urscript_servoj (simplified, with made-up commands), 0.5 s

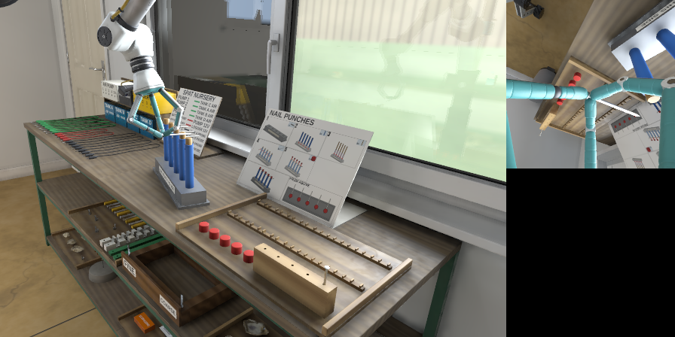R joints 20 117 -60 133 87 -66 110, 157 -576 217, -33 -11 -94, 10 -99 8, 3, tips 0 -11 167, 6 3 167, -6 3 167. Torso joints 489. Base. Camera -739 -121 509, 71 -62 -34, -64 -76 4
servoj([0.3517, 2.0435, -1.0544, 2.3162, 1.5212, -1.1510, 1.9163])
rq_move(250)
set_thumb([0.000, -0.011, 0.167])
set_index([0.006, 0.003, 0.167])
set_middle([-0.006, 0.003, 0.167])
set_torso([0.489])
set_base([0.000, 0.000, 0.0000])

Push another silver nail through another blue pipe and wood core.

servoj([0.3655, 1.8573, -1.0049, 2.2547, 1.2434, -1.0937, 2.4099])
rq_move(255)
set_thumb([0.000, -0.010, 0.166])
set_index([0.000, 0.002, 0.164])
set_middle([0.000, 0.002, 0.164])
set_base([0.000, 0.000, 0.0002])
